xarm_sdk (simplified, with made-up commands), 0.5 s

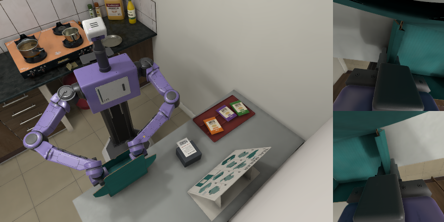R 507 -266 41, 1 -1 -100, 10 -99 1, 14. L 482 -28 19, 0 1 -100, 11 -99 -1, 13. Base. Camera 1041 -155 1215, -54 31 -78, 50 87 -1
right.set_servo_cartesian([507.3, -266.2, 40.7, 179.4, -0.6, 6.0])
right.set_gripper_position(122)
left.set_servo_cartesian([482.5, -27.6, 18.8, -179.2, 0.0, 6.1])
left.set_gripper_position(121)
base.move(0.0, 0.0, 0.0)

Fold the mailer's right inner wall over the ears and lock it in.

right.set_servo_cartesian([508.7, -267.5, 11.2, 176.5, -0.4, 6.2])
right.set_gripper_position(113)
left.set_servo_cartesian([482.0, -23.9, 12.7, -175.2, 0.5, 5.9])
left.set_gripper_position(73)
base.move(0.0, 0.0, -0.1)
